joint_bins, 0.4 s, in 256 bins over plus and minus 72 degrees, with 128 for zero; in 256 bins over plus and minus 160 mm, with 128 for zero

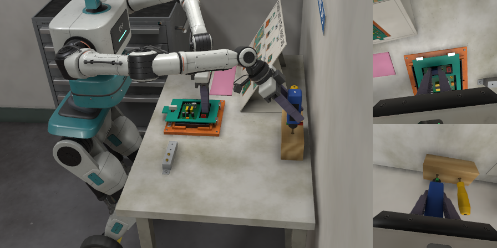R joints 104 27 -112 55 -92 48 -146, 776 -252 149, 65 1 -76, -1 100 0, 42. L joints 109 -7 -116 73 -62 70 71, 453 -78 46, 0 0 -100, 1 -100 0, 19. Torso joints 285. Base. Camera 699 -1531 1000, -18 80 -57, 98 17 -7

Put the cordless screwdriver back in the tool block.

128 128 128 128 128 128 128 123 127 128 128 128 128 128 128 29 128 128 128 128
